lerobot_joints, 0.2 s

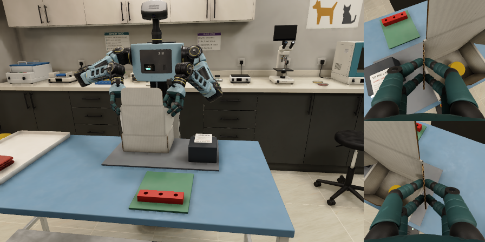R joints 62 38 -64 109 46 -75 130, 566 -83 196, 57 23 -79, 40 -92 3, 0, tips 18 -8 130, 19 6 131, -19 8 131, -19 -6 131. L joints 33 26 -24 110 36 -88 98, 571 150 195, 56 -25 -79, -44 -90 -2, 0, tips 19 6 131, 19 -8 131, -19 -8 131, -19 6 130. Torso joints 740. Base. Camera 1592 322 514, -94 -11 -33, -11 99 -2
{"right_j1.pos": 61.6, "right_j2.pos": 38.4, "right_j3.pos": -64.1, "right_j4.pos": 108.8, "right_j5.pos": 46.0, "right_j6.pos": -74.7, "right_j7.pos": 129.6, "right_grip.pos": 0, "right_thumb_x.pos": 18.5, "right_thumb_y.pos": -7.6, "right_thumb_z.pos": 130.4, "right_index_x.pos": 18.6, "right_index_y.pos": 6.2, "right_index_z.pos": 131.3, "right_middle_x.pos": -18.6, "right_middle_y.pos": 7.7, "right_middle_z.pos": 131.5, "right_ring_x.pos": -18.6, "right_ring_y.pos": -5.9, "right_ring_z.pos": 130.8, "left_j1.pos": 32.6, "left_j2.pos": 26.4, "left_j3.pos": -23.9, "left_j4.pos": 110.2, "left_j5.pos": 35.6, "left_j6.pos": -88.2, "left_j7.pos": 98.5, "left_grip.pos": 0, "left_thumb_x.pos": 19.0, "left_thumb_y.pos": 5.6, "left_thumb_z.pos": 131.0, "left_index_x.pos": 18.6, "left_index_y.pos": -8.1, "left_index_z.pos": 130.9, "left_middle_x.pos": -18.6, "left_middle_y.pos": -7.5, "left_middle_z.pos": 130.9, "left_ring_x.pos": -18.6, "left_ring_y.pos": 6.3, "left_ring_z.pos": 130.4, "t1.pos": 739.6, "forward.pos": 0.0, "left.pos": 0.0, "turn_left.pos": 0.0}

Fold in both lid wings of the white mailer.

{"right_j1.pos": 60.1, "right_j2.pos": 34.3, "right_j3.pos": -66.2, "right_j4.pos": 111.3, "right_j5.pos": 34.1, "right_j6.pos": -81.2, "right_j7.pos": 145.4, "right_grip.pos": 0, "right_thumb_x.pos": 18.6, "right_thumb_y.pos": 2.3, "right_thumb_z.pos": 125.5, "right_index_x.pos": 18.6, "right_index_y.pos": -9.8, "right_index_z.pos": 123.2, "right_middle_x.pos": -18.6, "right_middle_y.pos": -10.2, "right_middle_z.pos": 122.5, "right_ring_x.pos": -18.6, "right_ring_y.pos": 9.2, "right_ring_z.pos": 122.8, "left_j1.pos": 30.0, "left_j2.pos": 24.2, "left_j3.pos": -27.7, "left_j4.pos": 114.8, "left_j5.pos": 23.2, "left_j6.pos": -89.5, "left_j7.pos": 112.3, "left_grip.pos": 0, "left_thumb_x.pos": 19.0, "left_thumb_y.pos": -5.9, "left_thumb_z.pos": 125.4, "left_index_x.pos": 18.6, "left_index_y.pos": 8.0, "left_index_z.pos": 122.6, "left_middle_x.pos": -18.6, "left_middle_y.pos": 9.6, "left_middle_z.pos": 122.2, "left_ring_x.pos": -18.6, "left_ring_y.pos": -7.1, "left_ring_z.pos": 123.5, "t1.pos": 740.5, "forward.pos": 0.0, "left.pos": -0.1, "turn_left.pos": 0.0}
